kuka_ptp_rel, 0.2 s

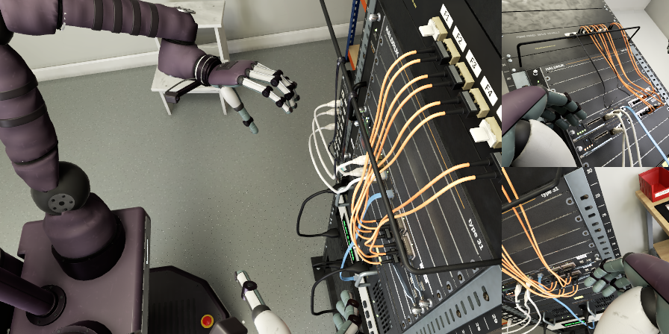R joints -25 -11 -7 103 2 48 52, 509 -139 1299, 6 81 -58, 92 -27 -29, 114, tips 15 -24 137, 21 109 141, 4 109 141, -13 110 136, -28 111 118. L joints 18 -4 -10 118 88 63 -120, 521 239 1165, 58 -57 -58, -52 28 -81, 114, tips 15 24 138, 21 -109 141, 4 -108 141, -12 -109 136, -28 -111 118. Torso joints 512. Camera 489 -269 1803, -2 53 -85, 99 -11 -9

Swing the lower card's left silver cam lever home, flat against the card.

; hold
